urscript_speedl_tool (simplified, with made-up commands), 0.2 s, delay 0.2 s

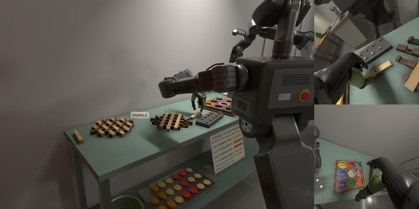R 477 156 1261, 0 100 1, -22 -1 98, 96, tips 15 -12 123, 21 106 124, 4 106 125, -13 107 122, -28 104 102. L 253 436 1204, 0 100 0, -79 0 61, 17, tips 15 -25 124, 15 -69 125, 6 -44 74, -10 -40 66, -21 -39 60. Base. Camera 484, 0 32 95, 100 0 0

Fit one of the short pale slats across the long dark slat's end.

right: speedl(in_tool([0.000, 0.000, 0.000, 0.00, 0.00, 0.00]), a=5)
right: rq_move(0)
right: set_thumb([0.000, 0.000, 0.000])
right: set_index([0.000, 0.000, 0.000])
right: set_middle([0.000, 0.000, 0.000])
right: set_ring([0.000, 0.000, 0.000])
right: set_little([0.000, 0.000, 0.000])
left: speedl(in_tool([0.002, 0.000, 0.030, 0.00, 0.00, 0.00]), a=5)
left: rq_move(211)
left: set_thumb([0.000, 0.000, 0.000])
left: set_index([0.000, 0.000, 0.000])
left: set_middle([0.000, 0.000, 0.000])
left: set_ring([0.000, 0.000, 0.000])
left: set_little([0.000, 0.000, 0.000])
set_base([0.000, 0.000, 0.00])
